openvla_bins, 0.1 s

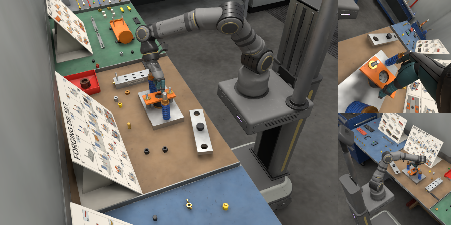R -42 -93 1148, -2 74 68, 35 64 -68, 61, tips 12 -10 103, 13 89 104, 5 37 65. Base. Camera 825, -5 -73 -69

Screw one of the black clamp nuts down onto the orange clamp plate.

128 128 128 128 128 128 193 128 128 128 128 128 128 128 128 128 128 128 128
